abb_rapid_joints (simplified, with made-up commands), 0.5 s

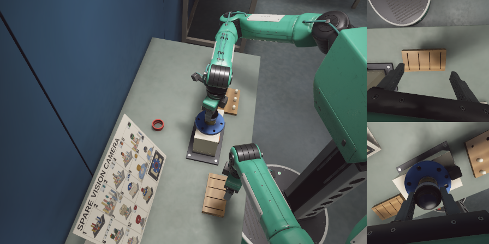R joints 50 50 -59 125 68 -103 -73, 452 -219 209, 0 0 -100, -66 -75 0, 48. L joints 91 27 -111 117 -100 71 -125, 452 61 177, 1 0 -100, 60 80 0, 90. Torso joints 802. Base. Camera 724 383 1115, -14 -54 -83, -98 21 3
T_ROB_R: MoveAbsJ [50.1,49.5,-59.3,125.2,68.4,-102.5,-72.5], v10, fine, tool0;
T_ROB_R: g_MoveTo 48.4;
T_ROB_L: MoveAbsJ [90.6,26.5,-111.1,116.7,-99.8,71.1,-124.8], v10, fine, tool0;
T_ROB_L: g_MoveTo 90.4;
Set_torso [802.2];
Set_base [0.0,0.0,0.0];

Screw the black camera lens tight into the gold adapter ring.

T_ROB_R: MoveAbsJ [49.6,49.2,-58.7,125.0,68.2,-102.9,-9.6], v10, fine, tool0;
T_ROB_R: g_MoveTo 38.9;
T_ROB_L: MoveAbsJ [90.7,26.6,-111.0,116.7,-99.7,71.1,-124.9], v10, fine, tool0;
Set_torso [801.1];
Set_base [0.0,-0.1,0.0];
